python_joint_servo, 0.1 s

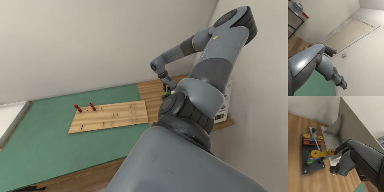R joints 33 122 -77 99 -75 85 -21, 214 -577 987, 0 0 -100, -100 -8 0, 26, tips 17 20 123, 27 81 126, 6 44 74, -13 41 67. L joints -45 80 67 137 -122 34 -40, 485 278 1348, 74 -67 -2, -66 -74 11, 96, tips 17 13 122, 29 -106 123, 6 -107 125, -18 -107 121. Torso joints 725. Base. Head -57 48. Camera 92 -65 1479, 37 -56 -74, -83 -55 0
right.servo_j([0.581, 2.131, -1.344, 1.729, -1.312, 1.485, -0.366])
right.gripper.move(0.026)
right.move_thumb(0.017, 0.020, 0.123)
right.move_index(0.027, 0.081, 0.126)
right.move_middle(0.006, 0.044, 0.074)
right.move_ring(-0.013, 0.041, 0.067)
left.servo_j([-0.778, 1.390, 1.170, 2.385, -2.128, 0.593, -0.706])
left.gripper.move(0.096)
left.move_thumb(0.017, 0.013, 0.122)
left.move_index(0.029, -0.106, 0.123)
left.move_middle(0.006, -0.107, 0.125)
left.move_ring(-0.018, -0.107, 0.121)
torso.move(0.725)
base.move(0.000, 0.000, 0.000)
head.move(-0.988, 0.832)

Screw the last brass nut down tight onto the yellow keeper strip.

right.servo_j([0.583, 2.114, -1.331, 1.711, -1.312, 1.497, -0.366])
right.gripper.move(0.021)
right.move_index(0.026, 0.069, 0.124)
right.move_ring(-0.013, 0.040, 0.066)
left.servo_j([-0.782, 1.382, 1.175, 2.388, -2.121, 0.592, -0.715])
base.move(0.000, 0.000, 0.002)
head.move(-0.986, 0.831)
